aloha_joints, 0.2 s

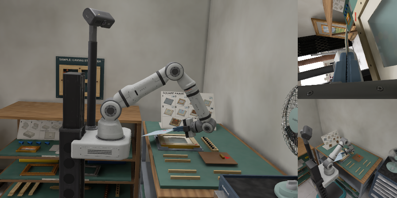R joints -2 51 99 35 98 108, 441 139 116, -78 55 -29, 24 -17 -96, 0. Torso joints 525. Base. Camera 217 -1526 567, 3 99 -16, 100 -2 5
[-0.030, 0.883, 1.720, 0.616, 1.712, 1.893, 0.00, 0.525, 0.000, 0.000, 0.000]

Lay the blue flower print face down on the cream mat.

[0.091, 0.843, 1.814, 0.803, 1.597, 1.928, 0.00, 0.525, 0.000, 0.000, 0.000]
